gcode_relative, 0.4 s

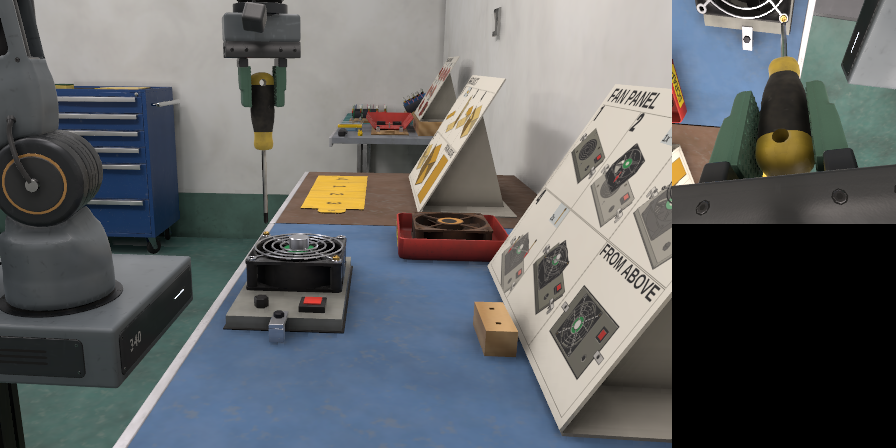R 335 55 246, 0 0 -100, -95 -31 0, 31. Base. Camera 503 -768 288, -8 97 -25, 100 9 1

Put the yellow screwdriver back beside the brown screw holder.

G91 G1 X11.0 Y-3.7 Z15.7 A0.2 B0.5 C13.0 S21.8
